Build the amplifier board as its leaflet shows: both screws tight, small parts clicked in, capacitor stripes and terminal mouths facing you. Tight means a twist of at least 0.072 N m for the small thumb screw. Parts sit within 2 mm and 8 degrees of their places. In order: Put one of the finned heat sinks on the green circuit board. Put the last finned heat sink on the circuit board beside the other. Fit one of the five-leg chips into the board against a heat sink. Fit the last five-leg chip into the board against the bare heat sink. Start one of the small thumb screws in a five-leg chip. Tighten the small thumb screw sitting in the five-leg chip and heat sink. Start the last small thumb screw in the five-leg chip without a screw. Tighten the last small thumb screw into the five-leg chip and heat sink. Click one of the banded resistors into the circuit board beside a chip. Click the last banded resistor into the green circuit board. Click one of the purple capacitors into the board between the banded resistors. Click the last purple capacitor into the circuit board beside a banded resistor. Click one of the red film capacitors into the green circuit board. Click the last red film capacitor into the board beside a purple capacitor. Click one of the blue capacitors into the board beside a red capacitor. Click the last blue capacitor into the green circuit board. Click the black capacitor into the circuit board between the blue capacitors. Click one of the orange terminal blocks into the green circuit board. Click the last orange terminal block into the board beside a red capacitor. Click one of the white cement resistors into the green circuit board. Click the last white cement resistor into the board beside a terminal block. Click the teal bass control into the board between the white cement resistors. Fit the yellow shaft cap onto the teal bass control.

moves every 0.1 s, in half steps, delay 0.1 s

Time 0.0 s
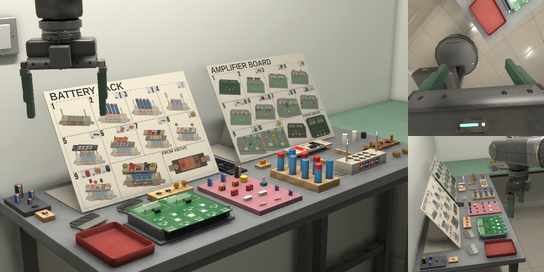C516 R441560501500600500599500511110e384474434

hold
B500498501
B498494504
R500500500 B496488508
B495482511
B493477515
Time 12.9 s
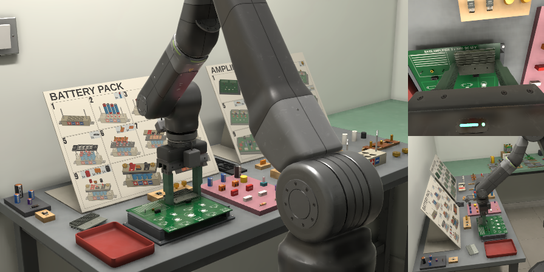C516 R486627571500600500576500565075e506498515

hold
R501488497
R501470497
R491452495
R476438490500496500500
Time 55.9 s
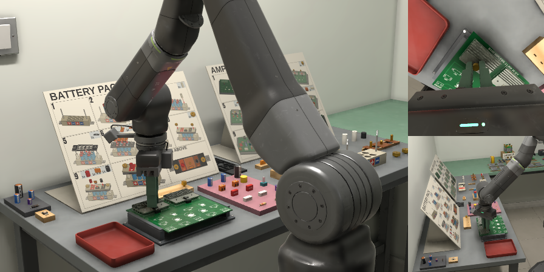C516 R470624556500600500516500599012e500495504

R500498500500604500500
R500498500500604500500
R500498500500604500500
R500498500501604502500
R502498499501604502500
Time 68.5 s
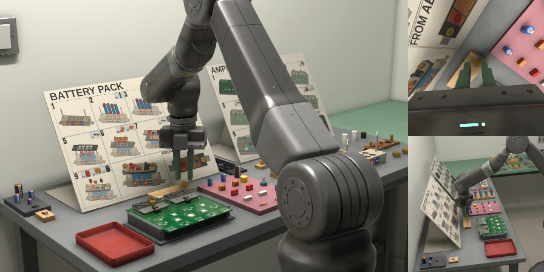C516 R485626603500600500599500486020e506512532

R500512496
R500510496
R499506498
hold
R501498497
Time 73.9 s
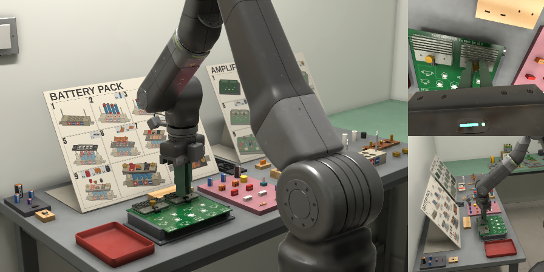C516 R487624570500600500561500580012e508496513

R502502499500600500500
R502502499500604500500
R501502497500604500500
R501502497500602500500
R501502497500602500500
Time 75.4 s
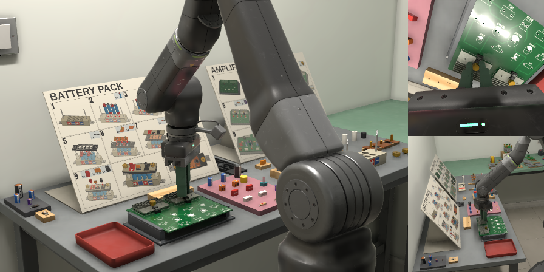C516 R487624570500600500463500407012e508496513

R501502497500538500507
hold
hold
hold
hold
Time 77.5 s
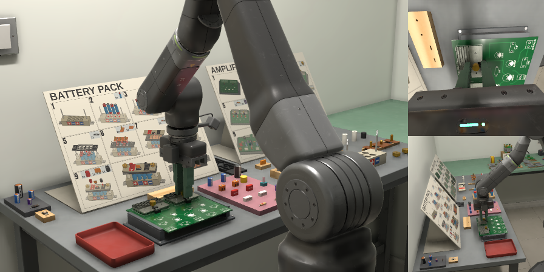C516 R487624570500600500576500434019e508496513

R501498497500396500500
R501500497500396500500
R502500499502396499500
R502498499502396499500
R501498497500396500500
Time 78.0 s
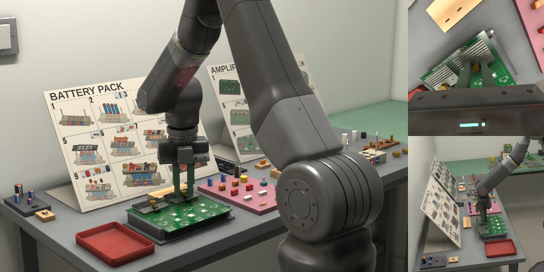C516 R487624570500600500596500528019e508496513

R499498498500396500500
R499498498500396500500
R501498497502396499500
R502500499502396499500
R501498497500394500500
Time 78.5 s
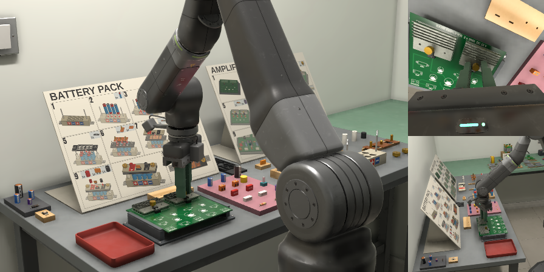C516 R487624570500600500528500596019e508496513

R499498498500396500500
R499498498502396499500
R501500497502396499500
R501498497500396500500
R502498499500396500500
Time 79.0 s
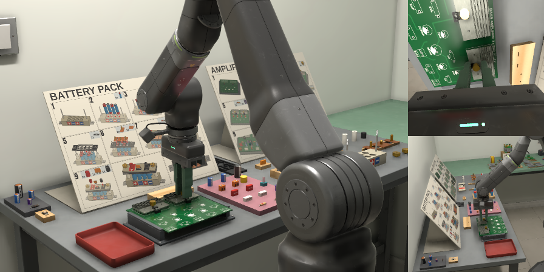C516 R487624570500600500435500576019e507496513

R502498499500396500500
R501498497502396499500
R499498498502398499500
R499500498500414500500
R502500499500434500500
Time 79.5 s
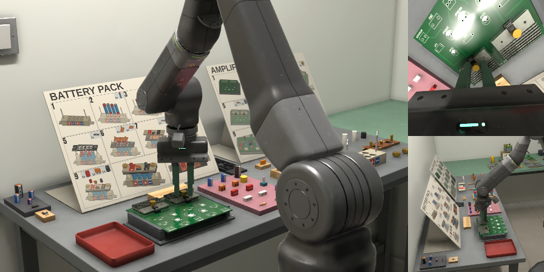C516 R486624570500600500401500488019e507496513

R502498499500462500500
hold
hold
R501498497500500500489
hold
hold
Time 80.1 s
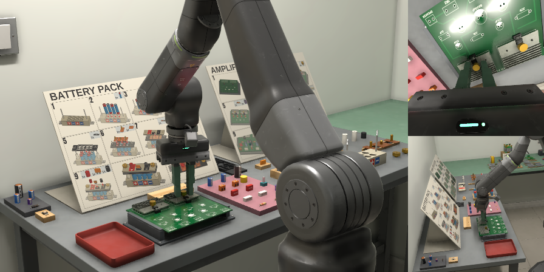C516 R487624570500600500406500465019e507496513

R501500497
hold
hold
R501500497500536500500
R501500497500574500500
R501500497500592500500
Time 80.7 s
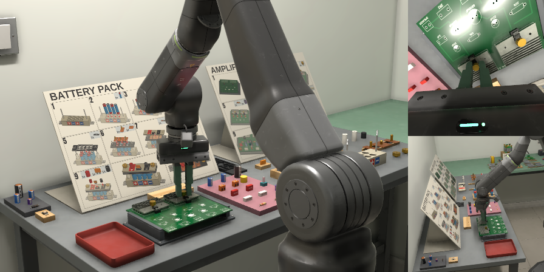C516 R487624570500600500401500484012e507496513

R501500497500600500500
R501500497500604500500
R501500497500604500500
R501500497501604502500
R501500497501604502500
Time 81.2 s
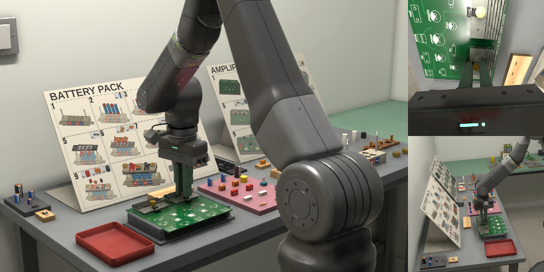C516 R487624570500600500430500572012e507496513

R499500498500604500500
R499500498498604501500
R499500498498604501500
R499500498500604500500
R499498498500604500500
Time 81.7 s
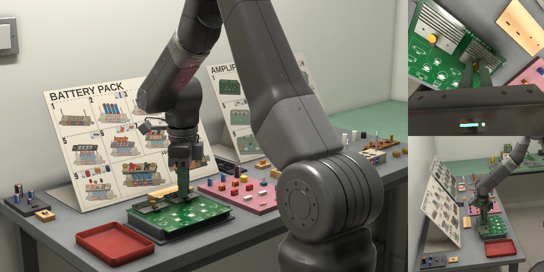C516 R487624570500600500523500597012e508496513

R500498500501604502500
R500498500501604502500
R500498500500604500500
R500498500500604500500
R500498500501604502500
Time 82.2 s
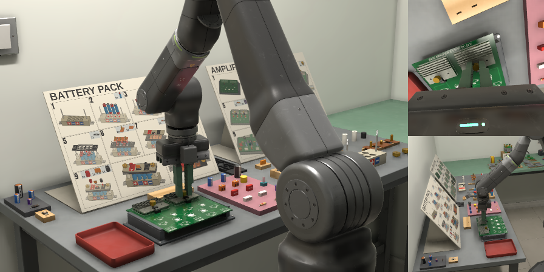C516 R487624570500600500594500534012e507496513

R500498500501604502500
R500498500501604502500
R502498499501604502500
R502498499501606502500
R502498499500606500500
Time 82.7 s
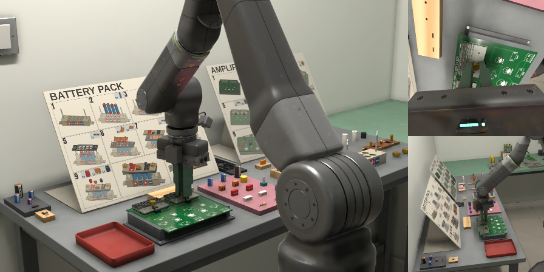C516 R486624570500600500579500439012e507496513

R502498499500604500500
R502498499500604500500
R502498499500604500500
R502498499500604500500
R502498499500602500500
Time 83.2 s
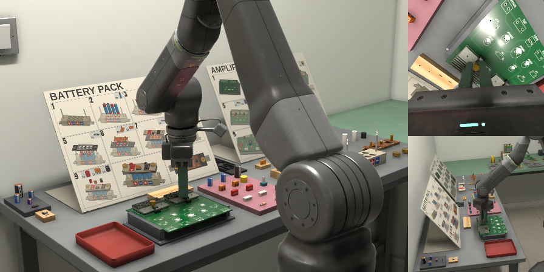C516 R486624570500600500491500400012e507496513

R502498499500586500500
R501498497500566500510
R501498497500538500507
hold
hold
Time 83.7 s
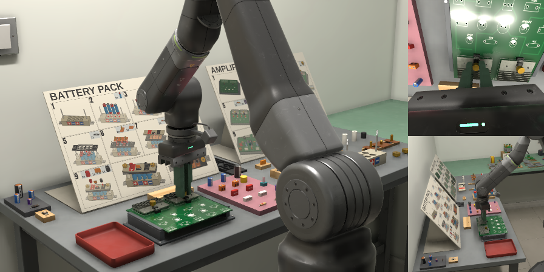C516 R486624570500600500436500423012e507496513

hold
hold
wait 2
R502500499501464502500
R502500499500428500500
R501498497502408499500
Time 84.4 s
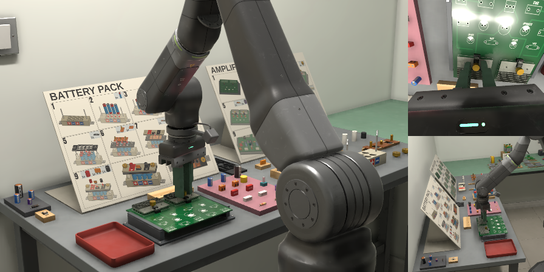C516 R487624570500600500445500417019e508496513

R499498498502400499500
R499498498500396500500
R499498498500396500500
R502498499500396500500
R501498497500396500500
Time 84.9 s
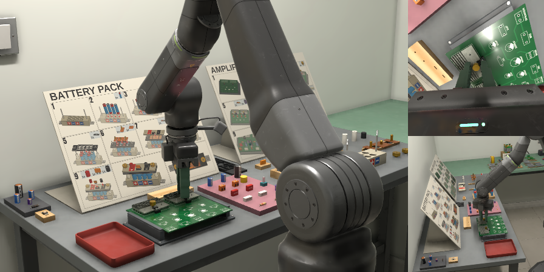C516 R486624570500600500535500406019e507496513

R501498497500396500500
R501498497500396500500
R502500499500396500500
R500500500502396499500
R499498498502396499500
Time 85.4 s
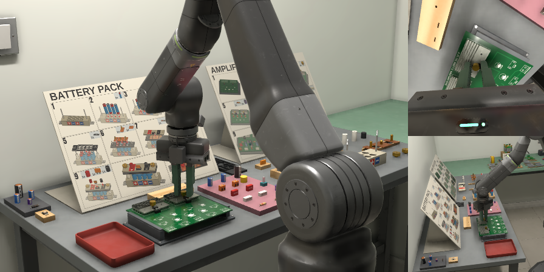C516 R487624570500600500598500479019e508496513

R501498497500396500500
R501498497500396500500
R501498497500396500500
R501498497502396499500
R502498499502396499500
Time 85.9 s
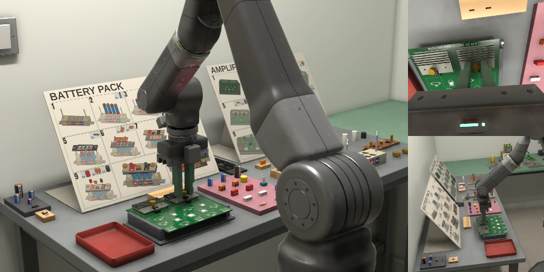C516 R487624570500600500571500571019e508496513

R499498498500396500500
R499500498500396500500
R501500497502396499500
R501498497502396499500
R502498499500396500500
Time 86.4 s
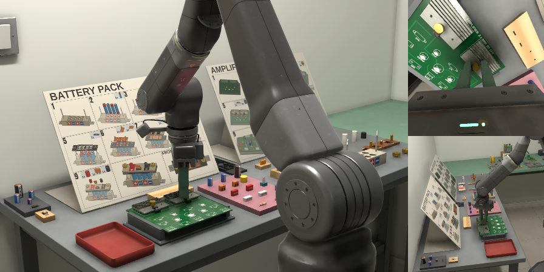C516 R487624570500600500479500598019e508496513

R500498500500396500500
R499498498502396499500
R501498497502396499500
R501498497500396500500
R501498497500398500500
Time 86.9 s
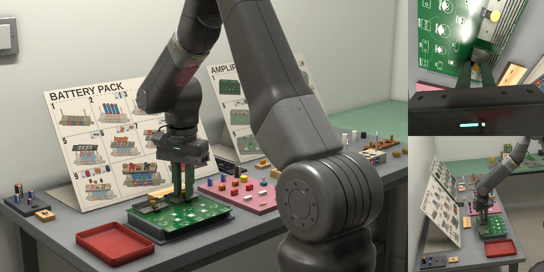C516 R487624570500600500406500535019e508496513

R501500497500412500500
R501498497500434500500
R500498500500464500500
hold
hold
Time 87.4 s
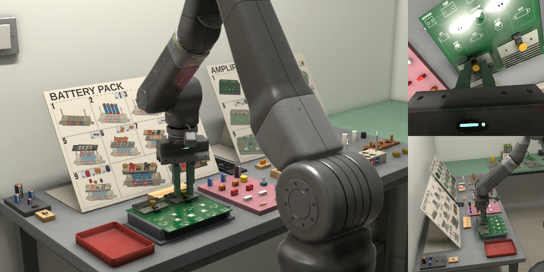C516 R486624570500600500406500466019e507496513

R501498497500500500489
hold
hold
hold
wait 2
R501500497500536500500
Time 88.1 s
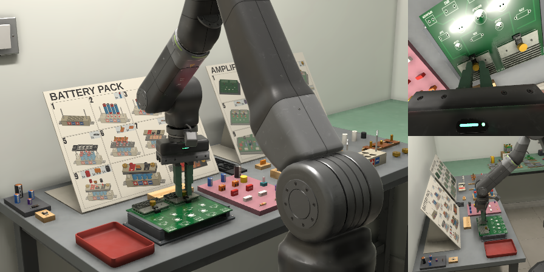C516 R486624570500600500406500465012e507496513

R501500497500572500500
R501500497500590500500
R501500497500600500500
R501500497500604500500
R501500497500604500500
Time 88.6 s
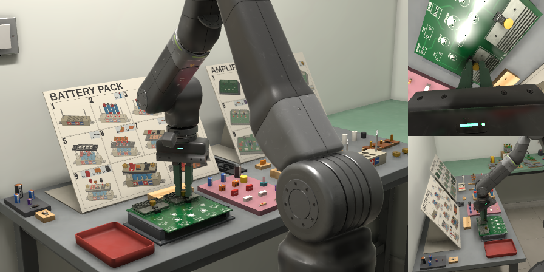C516 R487624570500600500404500529012e508496513

R501500497500604500500
R501500497500604500500
R499498498500604500500
R499498498500604500500
R499498498500604500500
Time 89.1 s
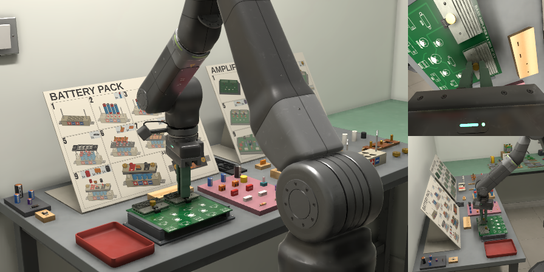C516 R487624570500600500473500596012e508496513

R499498498500604500500
R499498498501604502500
R500498500501604502500
R500498500501606502500
R500498500501606502500
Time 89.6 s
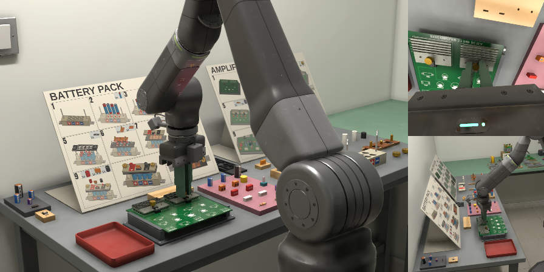C516 R487624570500600500566500575012e507496513

R500498500501604502500
R500498500501604502500
R500498500501604502500
R500498500501604502500
R502498499501604502500
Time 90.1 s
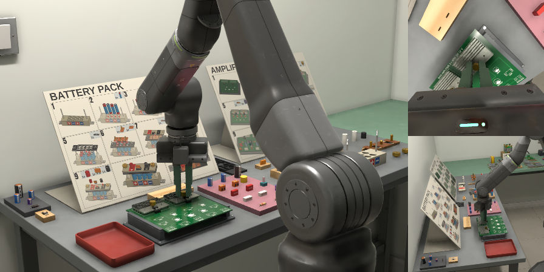C516 R487624570500600500599500484012e507496513

R502498499501604502500
R502498499501604502500
R502498499500604500500
R502498499500604500500
R502498499501604502500
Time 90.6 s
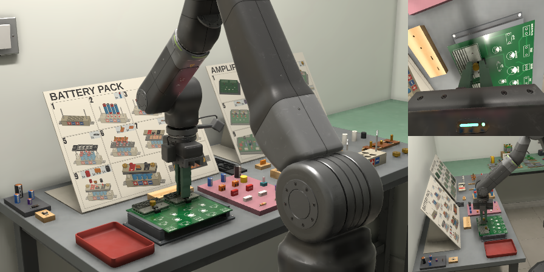C516 R486624570500600500540500408012e507496513

R502498499501604502500
R502498499500602500500
R502498499500586500500
R501498497500566500510
R501498497500538500507
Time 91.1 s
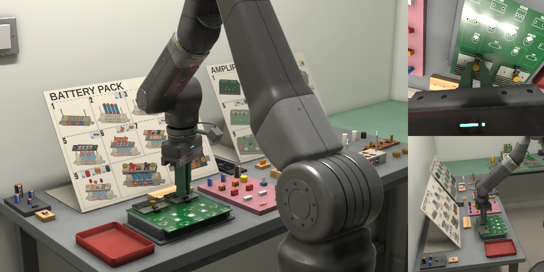C516 R486624570500600500450500414012e507496513

hold
hold
hold
hold
hold
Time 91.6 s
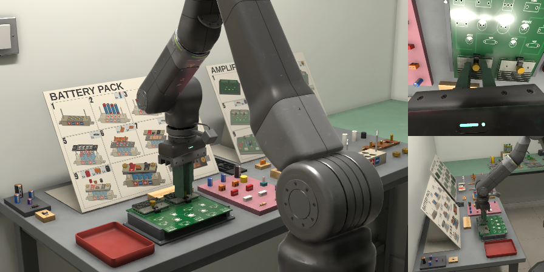C516 R487624570500600500436500423019e508496513

hold
R502498499500464500500
R502498499500428500500
R501500497500410500500
R499500498500400500500
R499498498500396500500
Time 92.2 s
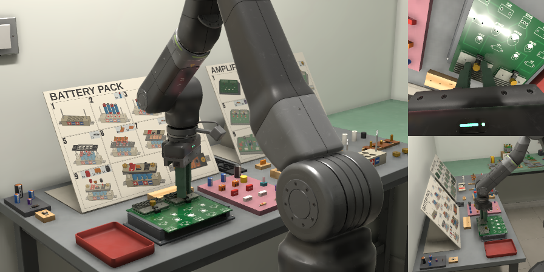C516 R487624570500600500476500403019e508496513

R501498497500396500500
R501498497500396500500
R501498497502396499500
R502498499502396499500
R501498497500396500500
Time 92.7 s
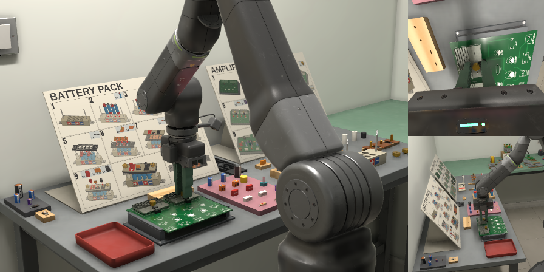C516 R487624570500600500569500427019e507496513

R499500498500396500500
R500500500500396500500
R502498499500396500500
R501498497500396500500
R501498497500396500500
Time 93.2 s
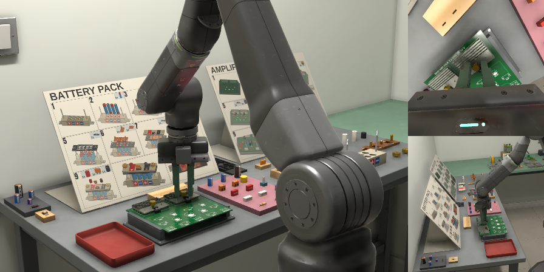C516 R487624571500600500598500518019e508496513

R499498498502396499500
R501498497502396499500
R501498497500396500500
R502498499500396500500
R500500500502396499500
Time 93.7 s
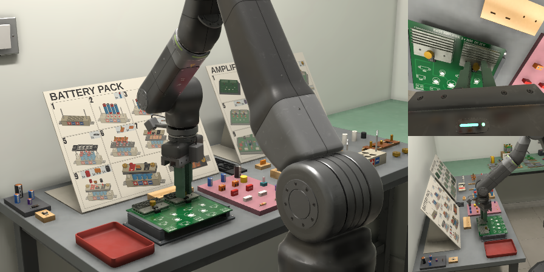C516 R487624570500600500538500593019e508496513

R501500497502396499500
R501498497500396500500
R499498498500396500500
R499498498502396499500
R501498497502394499500
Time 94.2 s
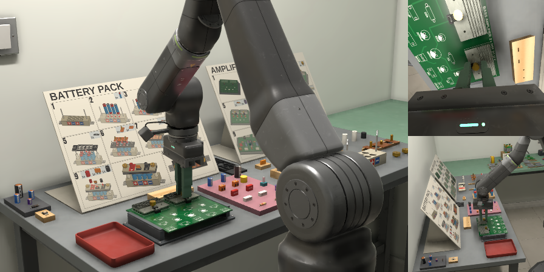C516 R487624570500600500443500582019e508496513

R501498497500394500500
R502498499500396500500
R502498499500400500500
R501498497500414500500
R499500498500434500500
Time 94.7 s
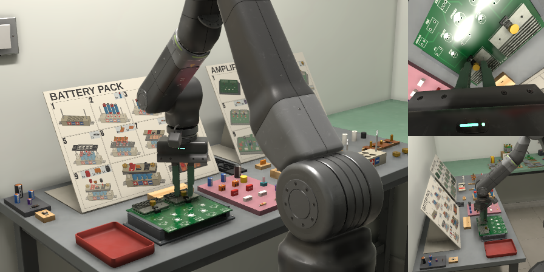C516 R487624570500600500400500496019e508496513

R499500498500464500500
R501498497500488500500
hold
R501498497503500501489
hold
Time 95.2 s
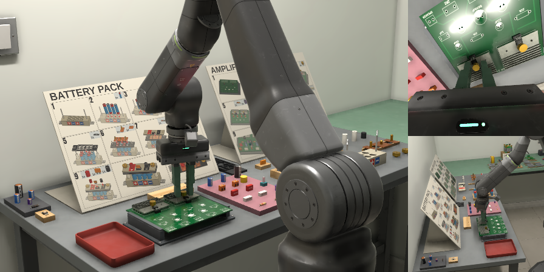C516 R487624570500600500406500465019e507496513

R499498498500500500500
hold
hold
hold
R500498500500536500500
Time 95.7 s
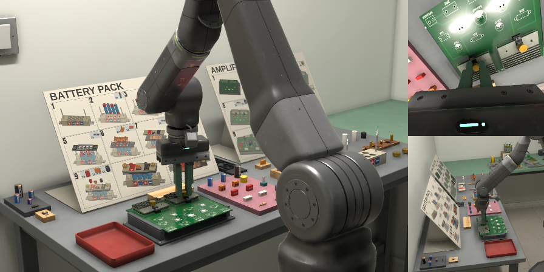C516 R487624570500600500406500465012e508496513

R500498500500574500500
R500498500500594500500
R502498499500604500500
R502498499500608500500
R502498499500608500500
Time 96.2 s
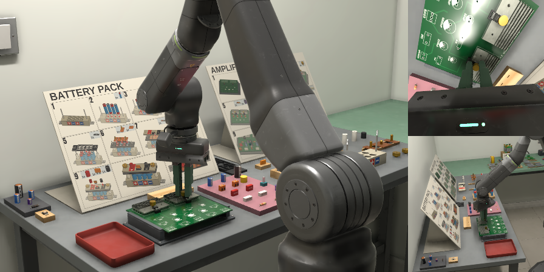C516 R486624570500600500408500540012e507496513

R502498499500606500500
R502498499500606500500
R502498499500606500500
R502498499500606500500
R502498499500606500500
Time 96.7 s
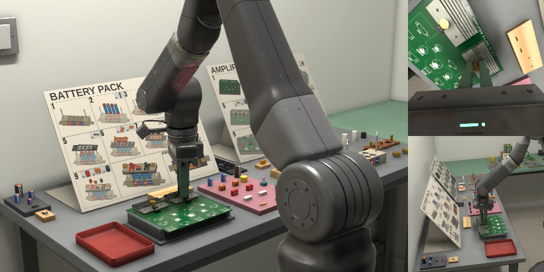C516 R486624570500600500486500599012e507496513

R502498499500606500500
R502498499501606502500
R501498497501606502500
R501498497500606500500
R501498497498606501500
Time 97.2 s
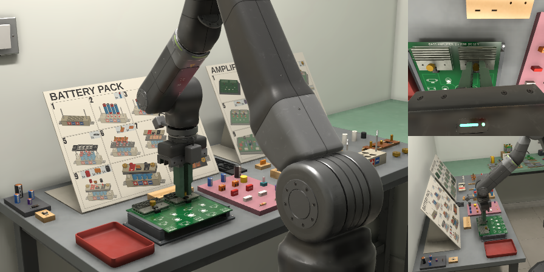C516 R486624570500600501577500564012e508496513

R501498497498606501500
R501498497500606500500
R501498497500606500500
R501498497500606500500
R501498497500606500500
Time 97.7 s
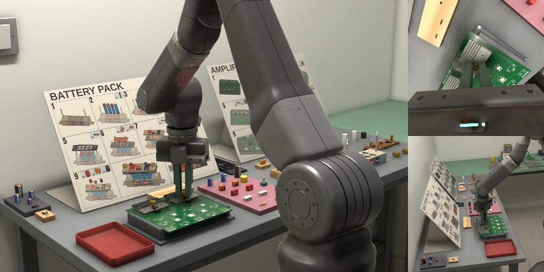C516 R487624570500600500595500468012e507496513

R501498497501608502500
R501498497501608502500
R501498497498606501500
R499498498498606501500
R499498498500604500500
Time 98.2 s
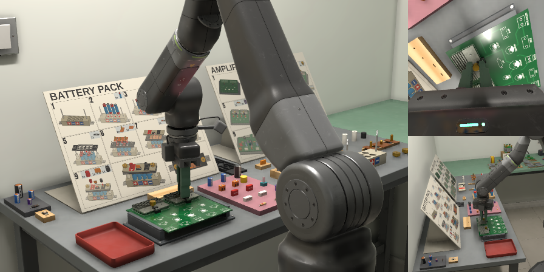C516 R487624570500600500523500403012e508496513

R499498498502588499500
R502498499501568502500
R502498499501540502500
hold
hold
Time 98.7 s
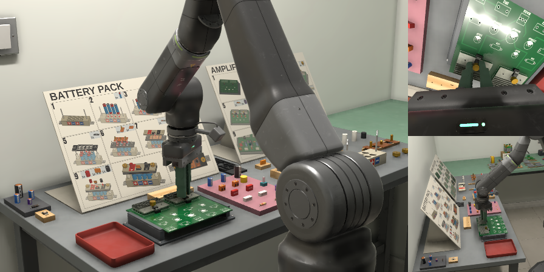C516 R487624570499600500462500408012e508496513

hold
R501498497500500500510
R501498497500500500509
hold
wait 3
R500490500
